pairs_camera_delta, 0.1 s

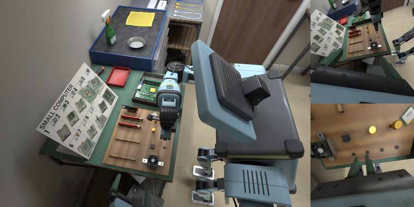R 53 167 910, -1 59 81, 13 -80 58, 19. L -78 288 611, 1 -32 95, 81 55 17, 110. Base. Camera 911, 0 -59 -81

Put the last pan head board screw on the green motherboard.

R: position x=-1 y=+33 z=-9 rotation rx=+0.0 ry=+3.8 rz=+5.3 | L: position x=+0 y=+0 z=+0 | base forward=+0 left=+0 turn_left=+0.0
